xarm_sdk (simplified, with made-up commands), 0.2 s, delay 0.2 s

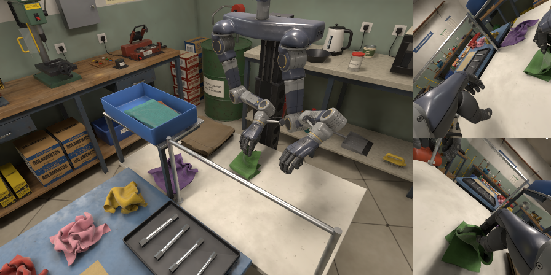R 370 218 92, 34 5 -94, 93 13 35, 2, tips 15 39 124, 21 55 127, 3 57 125, -12 46 120, -28 50 110. L 414 445 171, 23 0 -97, -87 45 -20, 50, tips 15 -14 124, 21 -79 125, 4 -80 125, -12 -80 122, -28 -82 110. Base. Camera 1129 740 845, -55 -59 -58, -71 70 -5
right.set_servo_cartesian([369.8, 218.1, 91.6, 159.7, -0.1, 97.8])
right.set_gripper_position(15)
right.move_thumb(14.7, 39.1, 123.8)
right.move_index(20.8, 54.7, 126.5)
right.move_middle(2.8, 56.8, 125.3)
right.move_ring(-11.8, 45.6, 120.0)
right.move_little(-27.7, 49.6, 109.6)
left.set_servo_cartesian([414.5, 444.6, 171.0, -168.3, 5.9, -116.0])
left.set_gripper_position(444)
left.move_thumb(14.7, -14.3, 124.2)
left.move_index(21.0, -79.4, 125.4)
left.move_middle(3.8, -79.5, 125.4)
left.move_ring(-12.4, -79.6, 121.7)
left.move_little(-28.0, -81.9, 109.6)
base.move(0.0, 0.0, 0.0)

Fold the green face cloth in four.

right.set_servo_cartesian([373.5, 218.9, 95.4, 159.9, -0.1, 97.8])
right.set_gripper_position(0)
right.move_thumb(20.1, 76.9, 102.7)
right.move_index(19.3, 29.1, 114.3)
right.move_middle(4.3, 45.3, 119.5)
right.move_ring(-11.6, 44.5, 119.4)
right.move_little(-27.7, 49.6, 109.5)
left.set_servo_cartesian([414.5, 444.4, 171.0, -168.3, 5.9, -116.0])
left.move_thumb(14.8, -14.3, 124.2)
left.move_index(21.0, -79.6, 125.4)
left.move_middle(3.8, -79.6, 125.3)
left.move_ring(-12.4, -79.1, 121.6)
left.move_little(-27.9, -81.9, 109.6)
base.move(0.1, 0.1, 0.0)
